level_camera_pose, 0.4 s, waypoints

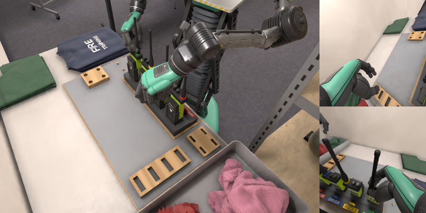R -93 558 752, 32 86 -39, -82 5 -57, 8, tips 10 37 123, 24 58 126, 5 61 126, -10 43 56, -22 42 51. L -14 474 404, -1 100 2, 99 1 10, 30, tips 15 -24 124, 24 -69 126, 7 -69 125, -10 -40 66, -22 -39 59. Base. Camera 786, 0 79 62, 100 0 0
R477640438532586461418505443008t500500500i500500500m500500500r500500500l500500500 L496618351499600502599501510030t500500500i500500500m500500500r500500500l500500500 B500500500

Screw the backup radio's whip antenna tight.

R477640438532586461418505443011t500498500i501502500m501502500l501499501 Li500499500
